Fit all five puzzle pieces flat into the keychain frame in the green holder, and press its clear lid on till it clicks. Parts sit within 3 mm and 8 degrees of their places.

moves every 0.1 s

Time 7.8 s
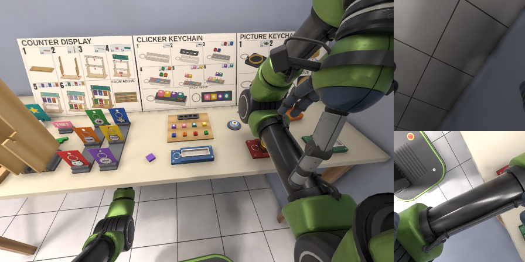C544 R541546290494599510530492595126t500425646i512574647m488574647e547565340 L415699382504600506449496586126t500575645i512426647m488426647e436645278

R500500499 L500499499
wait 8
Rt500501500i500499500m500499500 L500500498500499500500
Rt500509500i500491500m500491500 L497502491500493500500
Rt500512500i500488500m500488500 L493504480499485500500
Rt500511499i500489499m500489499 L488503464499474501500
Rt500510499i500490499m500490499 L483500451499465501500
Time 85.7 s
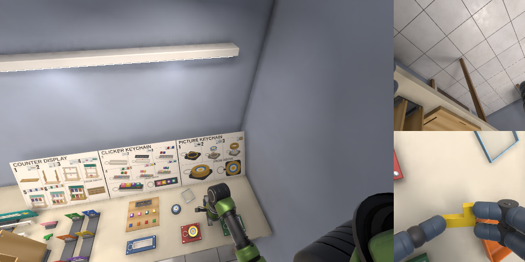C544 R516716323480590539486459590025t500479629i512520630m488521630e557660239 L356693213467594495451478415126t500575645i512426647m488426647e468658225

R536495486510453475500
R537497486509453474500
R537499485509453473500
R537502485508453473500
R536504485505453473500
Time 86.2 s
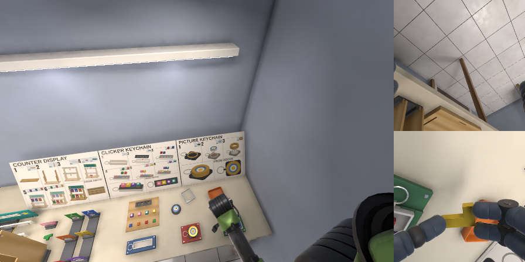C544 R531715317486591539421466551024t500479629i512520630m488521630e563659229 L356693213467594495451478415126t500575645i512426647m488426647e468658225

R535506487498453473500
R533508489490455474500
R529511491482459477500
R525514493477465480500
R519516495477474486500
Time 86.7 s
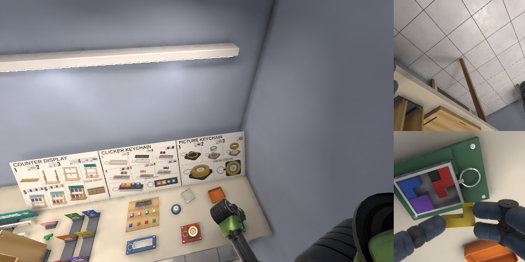C544 R544720313499599516400500496024t500479629i512520630m488521630e564658225 L356693213467594495451478415126t500575645i512426647m488426647e468658225

R513517497480482490500
R508512498487490495500
hold
hold
hold
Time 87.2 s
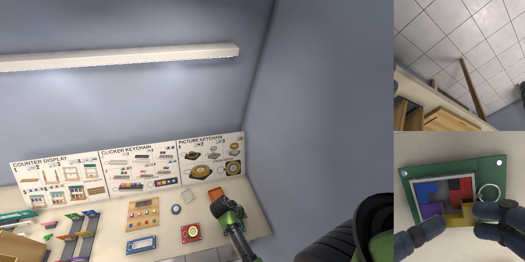C544 R547724312504600501401504484024t500479629i512520630m488521630e561659230 L356693213467594495451478415126t500575645i512426647m488426647e468658225

R500500500
hold
R500500500500500499500
R500500499
R500501498
R501502499
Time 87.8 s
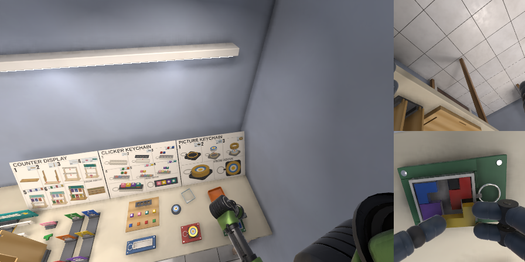C544 R547724312505600501401505484024t500479629i512520630m488521630e561659230 L356693213467594495451478415126t500575645i512426647m488426647e468658225

R501503499
R501503499
R500503499
hold
R500502500
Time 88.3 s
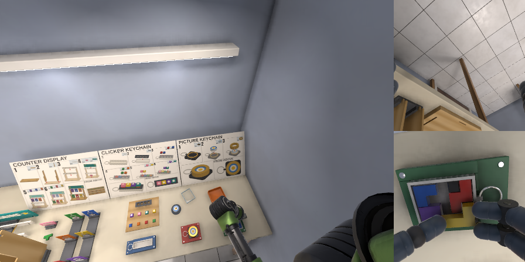C544 R547725312505600501401505484024t500479629i512520630m488521630e561659230 L356693213467594495451478415126t500575645i512426647m488426647e468658225

R500502500
R500502500
hold
hold
hold
Ri500499500m500498500
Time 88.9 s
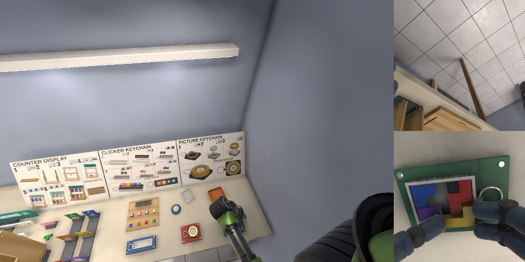C544 R547726312505600501401505484025t500479629i512520630m488521630e561659231 L356693213467594495451478415126t500575645i512426647m488426647e468658225

Rt500501500m500499500
Rt500499500i500501500m500501500
Rt500497500i500502500m500502500
Rt500496500i500504500m500504500
Rm500503500
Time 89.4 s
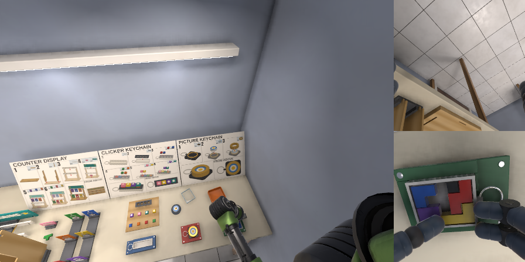C544 R547726312505600501401505484029t500477629i512522631m488523631e561659231 L356693213467594495451478415126t500575645i512426647m488426647e468658225

Rt500498500
hold
hold
hold
R499492499508501502500t500497500i500503500m500503500
R496484499516502504500
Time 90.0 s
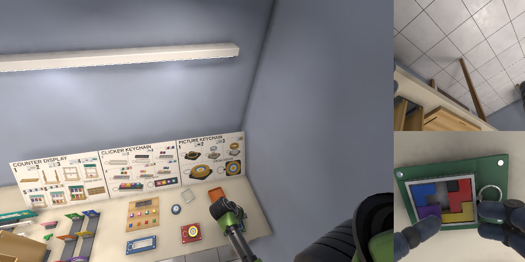C544 R546725312504600505401505485035t500473629i512526631m488526631e562659230 L356693213467594495451478415126t500575645i512426647m488426647e468658225

R489478500526506509500
R481475503532511514500
R467473507531519521500
R454472512525526527500
R442474517513532532500
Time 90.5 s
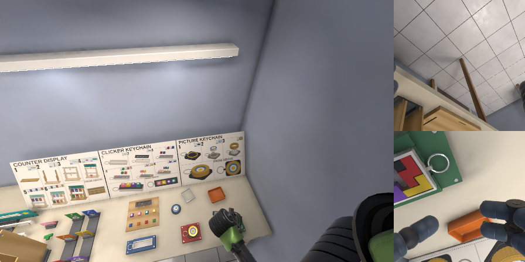C543 R533714316487588545402482507038t500472629i512527631m488527631e571655221 L356693214467594495451478415126t500575645i512426647m488426647e468658226

R434477520501536534500
R430480520491538535500
R429482518486538534500
R430484515483538533500
R432486512482539532500
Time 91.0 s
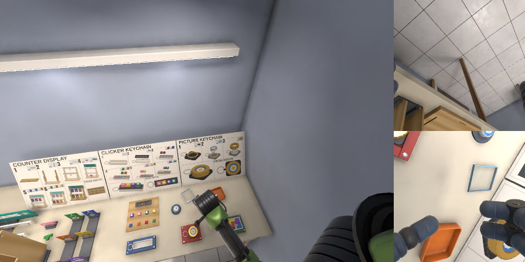C544 R504706323471584547439446559038t500472629i512527631m488527631e562660236 L356693213467594495451478415126t500575645i512426647m488426647e468658225

R435488510480539531500
R437489507479539530500
R439489504478540529500
R441490501477540528500
R444491498476540528500
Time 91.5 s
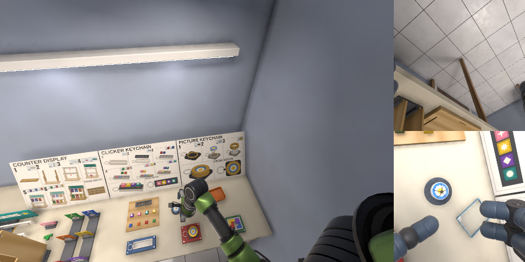C544 R478702325463583542506458590038t500472629i512527631m488527631e552661249 L356693213467594495451478415126t500575645i512426647m488426647e468658225

R446492496475540527500
R449493492475540526500
R451493490474541524500
R455494486472541520500
R457494485470541515500
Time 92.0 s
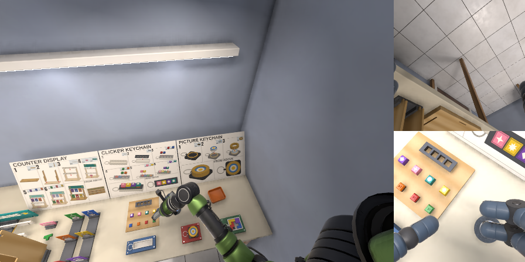C544 R457699321459585534566502575038t500472629i512527631m488527631e550661252 L356693213467594495451478415126t500575645i512426647m488426647e468658225

R461494483470539507500
R465495483471537501500
R471495484475533498500
R478496485480527497500
R487497490488518498500
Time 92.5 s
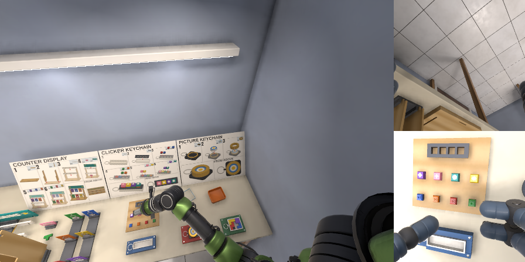C544 R445698314472594518593522531038t500472629i512527631m488527631e544660255 L356693213467594495451478415126t500575645i512426647m488426647e468658225

R494498494
hold
hold
hold
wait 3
R502499499
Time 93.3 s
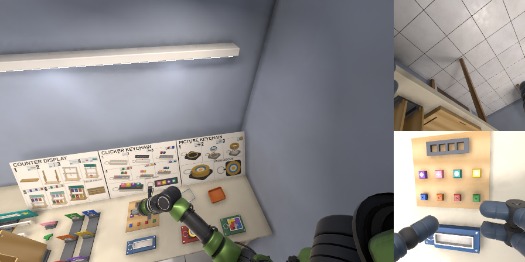C544 R444698313473595516594522525038t500472629i512527631m488527631e542660256 L356693213467594495451478415126t500575645i512426647m488426647e468658225

hold
hold
hold
hold
B501504500
B501511500
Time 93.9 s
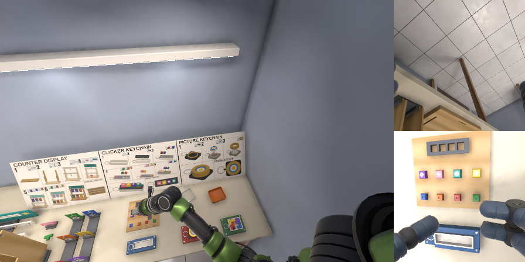C544 R443698313473595516594522525038t500472629i512527631m488527631e542660256 L356693213467594495452478415126t500575645i512426647m488426647e468658225

B502520500
B504527500
R496500498500500499500 B505535500
B505541500
B506547500
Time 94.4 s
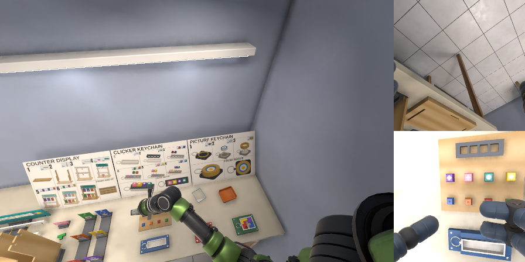C544 R444698313474595516594522525038t500472629i512527631m488527631e545660256 L356693213467594495452478415126t500575645i512426647m488426647e470658225

B507552500
B507557500
B508560500
B508563500
B508564500
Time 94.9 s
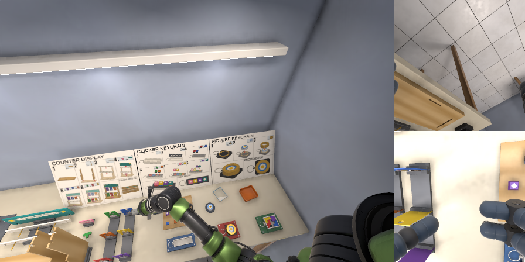C544 R444698313474595516594522525038t500472629i512527631m488527631e546660256 L356693213467594495451478415126t500575645i512426647m488426647e472658225

B508565500
B509564500
B509562500
B508559500
B507556499
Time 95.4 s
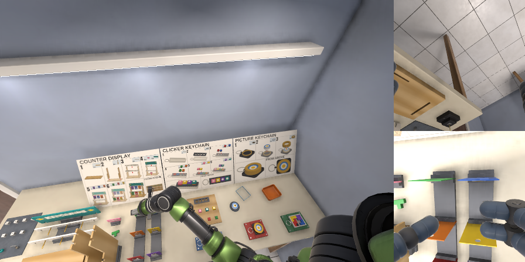C544 R444698313474595516594522525038t500472629i512527631m488527631e546660256 L357694213467594495451478415126t500575645i512426647m488426647e472658225

B507552499
B506547500
B505540501
B504533500
B504526500
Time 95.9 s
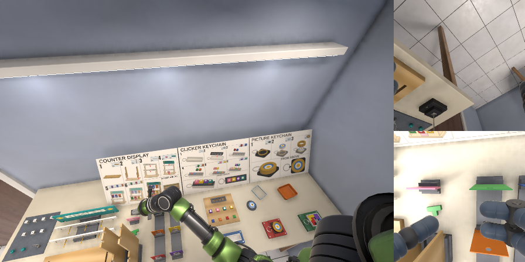C544 R445698313474595516594521525038t500472629i512527631m488527631e545660256 L357694213467594495451478415126t500575645i512426647m488426647e471658225

B503519500
B501511500
hold
hold
hold
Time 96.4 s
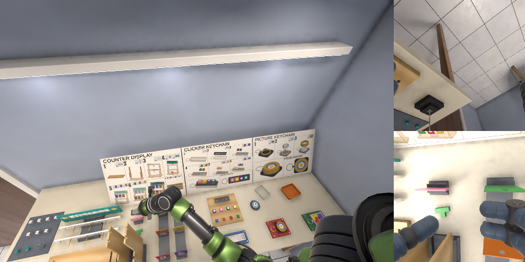C544 R444698313474595516594522525038t500472629i512527631m488527631e543660256 L357693213467594495451478415126t500575645i512426647m488426647e469658225

hold
hold
R491500497494500497500
R484501494488500493500
R478502492483500490500
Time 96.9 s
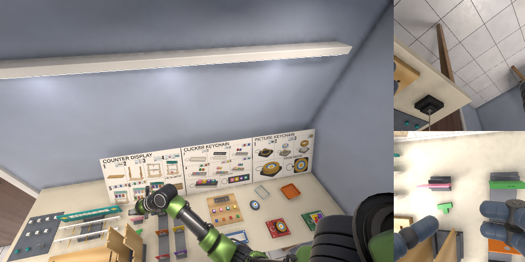C544 R441698312478597509595519524038t500472629i512527631m488527631e539659258 L356693213467594495451478415126t500575645i512426647m488426647e468658225

R475504490482500488500
R474508487482501487500
R474513484484501487500
R477520482488500488500
R482526482492500490500
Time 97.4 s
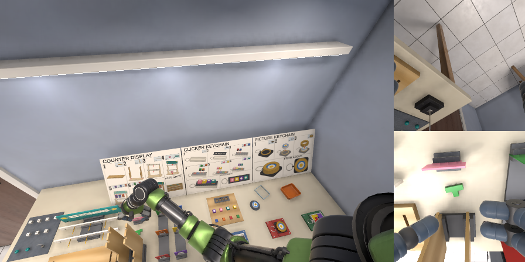C544 R430704305497599486598506520038t500472629i512527631m488527631e523653268 L356693213467594495451478415126t500575645i512426647m488426647e469658225

R487531483497500493500
R492534486500500495500
R496536488503500498500
R499536491505500499500
R501534493506500501500
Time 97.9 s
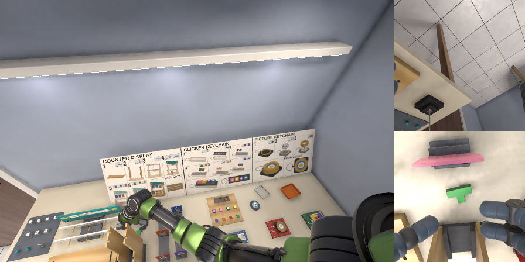C544 R427719301503599487598500520038t500472629i512527631m488527631e517650269 L356693213467594495451478415126t500575645i512426647m488426647e469658225

R501528495505500501500
R502518497
hold
hold
hold
hold
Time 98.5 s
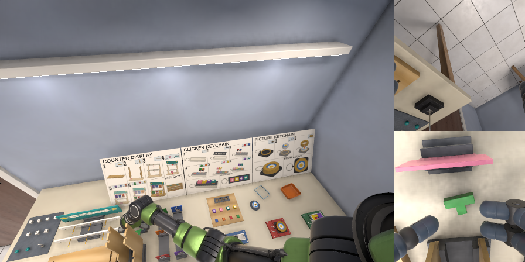C544 R428725300502600491598500520038t500472629i512527631m488527631e517651267 L356693213467594495451478415126t500575645i512426647m488426647e469658225

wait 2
R501506499501500500500
R502513499
R502517499
R502515500
hold
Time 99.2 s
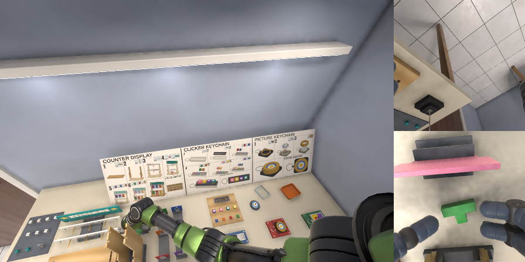C544 R428730300502600492598500520038t500472629i512527631m488527631e516650268 L356693213467594495451478415126t500575645i512426647m488426647e469658225

hold
R501501499
hold
hold
hold
Rt500505500i500495500m500495500
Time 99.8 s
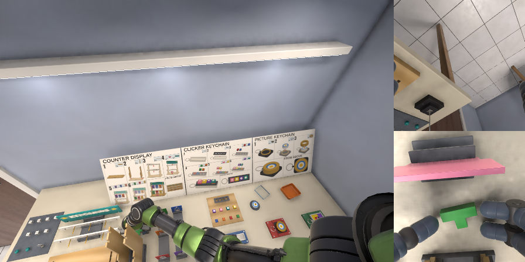C544 R428731300502600492598500520038t500472629i512527631m488527631e516650268 L356693213467594495451478415126t500575645i512426647m488426647e469658225

hold
Rt500505500i500495500m500495500
Rt500505500i500495500m500495500
Rt500505500i500495500m500495500
Rt500500501i500499500m500495500
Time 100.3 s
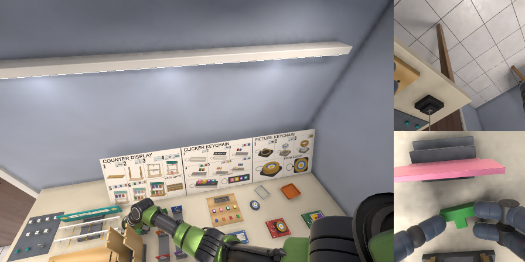C544 R428731300502600492598500520024t500479630i512521631m488519631e516650268 L356693213467594495451478415126t500575645i512426647m488426647e469658225

Rt500499500m500495500
Ri500500499m500495500
Rm500495500
Rm500495500
Rm500495500
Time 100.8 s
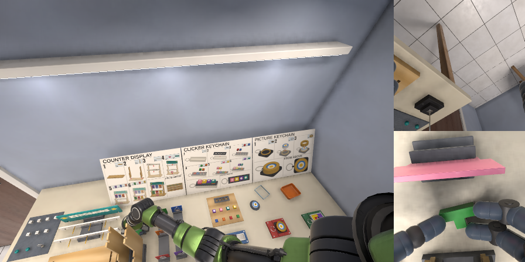C544 R428731300502600492598500520021t500478629i512521631m488512631e516650268 L356693213467594495451478415126t500575645i512426647m488426647e468658225

Rm500499500
Rt500502499i500498499m500499498
Rt500504498i500497499m500498498
R501498499
R501496499t500503499
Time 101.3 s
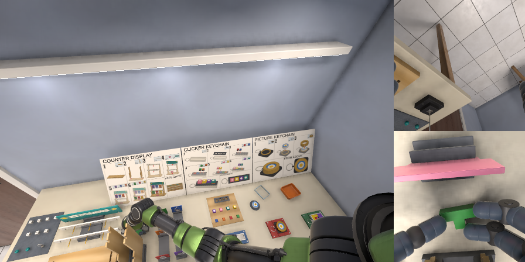C544 R428731300502600492598500520019t500479628i512521631m488510630e516650268 L356693213467594495451478415126t500575645i512426647m488426647e469658225

R501492499
R501489499
R501490499t500501500i500498499m500501500
R501493500
hold
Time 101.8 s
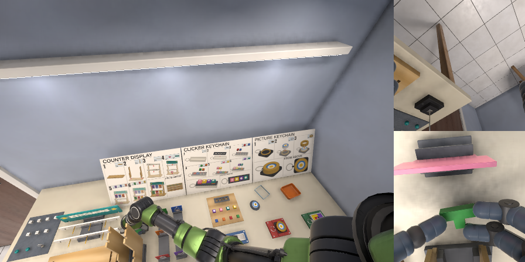C544 R428728300502600492598500520019t500479629i512521631m488510630e517651267 L356693213467594495451478415126t500575645i512426647m488426647e469658225

hold
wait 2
R501490500499500500500
R501480501497500500500
R501467503496500500500
R503457506494500500500
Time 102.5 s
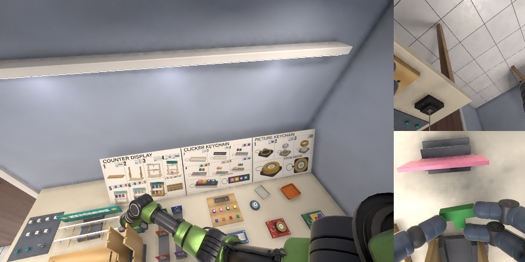C544 R428722300502599489598500520020t500479629i512521630m488511630e518651268 L356693213467594495451478415126t500575645i512426647m488426647e469658225

R508446511493500502500
R516440516494501504500
R534446522501500509500
R553458526509500513500t500502499i500497499m500499500
R569475526517499514500
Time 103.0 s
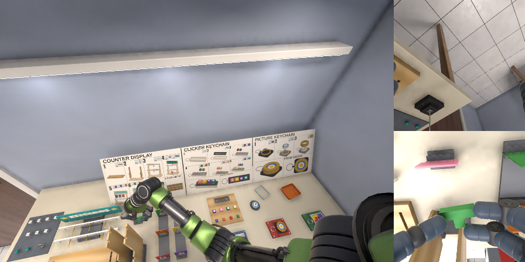C544 R437701308493599487598510520019t500479629i512521630m488511630e527654267 L357693213467594495451478415126t500575645i512426647m488426647e469658225

R577486524522498512500t500503499
R580495521524497507500m500499500
R581500519525495503500
R581503518524493498500i500496499
R581505517522491495500
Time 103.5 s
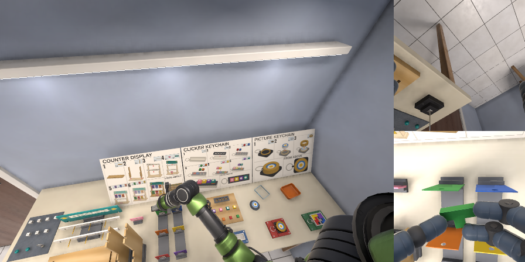C544 R468697318481597518595513529019t500480629i512521631m488509630e551661250 L356693213467594495451478415126t500575645i512426647m488426647e468658225

R581506515520489492500
R582507514517488489500
R582508512515486486500
R582508511513485484500
R582509509511485483500
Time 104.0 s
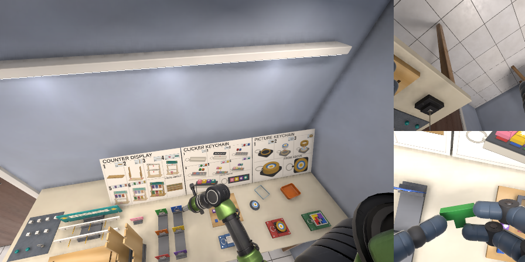C544 R502700325489591539588491547018t500480629i512521631m488509630e559660235 L356693213467594495451478415126t500575645i512426647m488426647e468658225

R582508508509485482500
R582508506507484481500
R582508504506484480500
R582507501505485480500
R582507500503485480500
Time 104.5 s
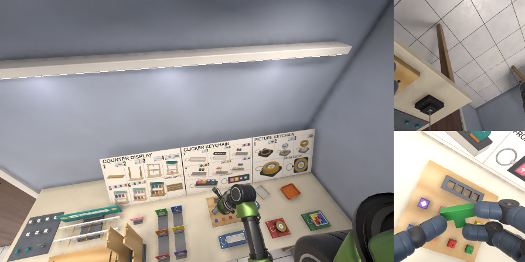C544 R537703329502588548569464562018t500480629i512521631m488509630e555659228 L356693213467594495451478415126t500575645i512426647m488426647e468658225

R582506498502486480500
R583506496500486480500
R583505495499487480500
R583504494498487480500
R583504493496487481500
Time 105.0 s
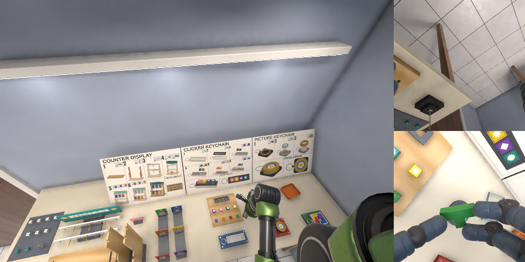C544 R571705328514584552544448573018t500480629i512521631m488509630e549659230 L356693213467594495451478415126t500575645i512426647m488426647e468658225

R583504491495487482500
R583504490493488484500
R583503489492488486500
R583502488491489487500
R582502487489489489500
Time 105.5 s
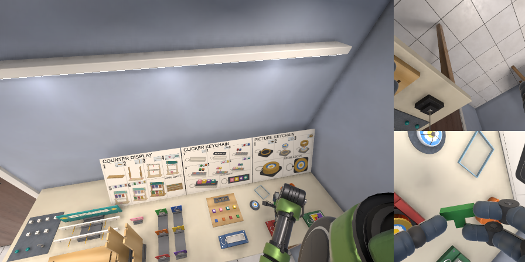C544 R606706325523585548518448583018t500480629i512521631m488509630e550660241 L356693213467594495451478415126t500575645i512426647m488426647e468658225

R582503486487489491500
R582503485485489493500
R583505484483490496500
R582508484481490498500i500495498
R578514486477491502500
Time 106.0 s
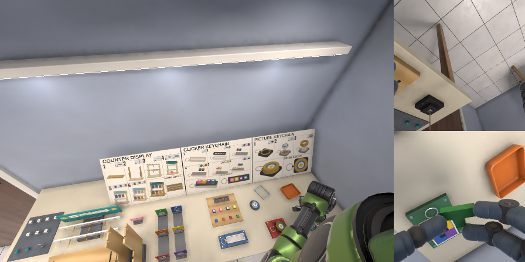C544 R640708319523591534500465594019t500480629i512521631m488509630e565660257 L356693213467594495451478415126t500575645i512426647m488426647e468658225

R572520487474492506500
R559527491473494508500
R544531493475496509500
R527530495481498507500
R514525496488499505500
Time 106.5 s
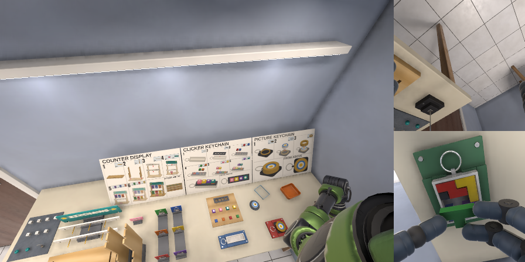C544 R662719314511599502494498600019t500480629i512521631m488509630e590648277 L356693213467594495451478415126t500575645i512426647m488426647e467658225

R505516498
hold
Rt500502500
R499499499t500501500i500496498
hold
